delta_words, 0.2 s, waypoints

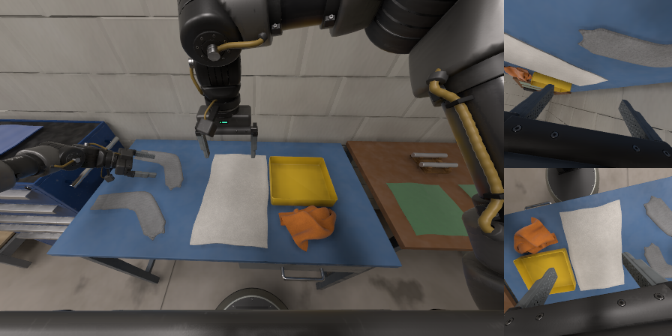R -58 299 324, 0 100 0, -100 0 0, 110. L -430 530 494, 75 57 32, -40 0 92, 110. Base. Head 0 48. Camera 1516, 0 74 67, 100 0 0

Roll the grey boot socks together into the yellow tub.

R down 1 L right 5 down 10 B500500500
